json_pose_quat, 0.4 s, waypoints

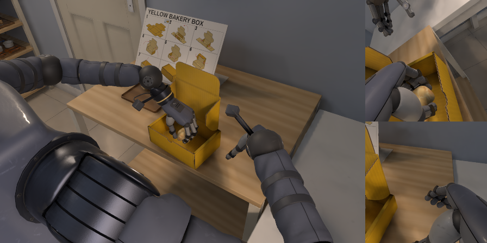R 511 -216 910, 7 53 -85, 99 -17 -2, 84, tips 14 -2 124, 21 96 125, 4 96 125, -12 97 122, -27 97 106. L 504 -10 846, 0 4 -100, -13 99 4, 23, tips 16 -28 124, 21 -65 125, 4 -66 125, -13 -67 122, -27 -63 109. Base. Camera -24 -417 1500, 60 45 -66, 56 -82 -5
{"right": {"position": [0.511, -0.216, 0.910], "rotation": [0.185, -0.736, -0.618, -0.205], "gripper": 0.084, "thumb": [0.014, -0.002, 0.124], "index": [0.021, 0.096, 0.125], "middle": [0.004, 0.096, 0.125], "ring": [-0.012, 0.097, 0.122], "little": [-0.027, 0.097, 0.106]}, "left": {"position": [0.504, -0.010, 0.846], "rotation": [0.000, -0.063, 0.998, 0.019], "gripper": 0.023, "thumb": [0.016, -0.028, 0.124], "index": [0.021, -0.065, 0.125], "middle": [0.004, -0.066, 0.125], "ring": [-0.013, -0.067, 0.122], "little": [-0.027, -0.063, 0.109]}, "base": [0.000, 0.000, 0.000]}

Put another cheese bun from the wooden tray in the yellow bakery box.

{"right": {"index": [0.021, 0.097, 0.125], "little": [-0.027, 0.096, 0.106]}, "left": {"position": [0.503, -0.010, 0.804], "rotation": [0.001, -0.063, 0.998, 0.018], "gripper": 0.018, "thumb": [0.016, -0.032, 0.124], "index": [0.020, -0.064, 0.125], "middle": [0.004, -0.064, 0.125], "ring": [-0.012, -0.065, 0.121], "little": [-0.028, -0.064, 0.109]}}
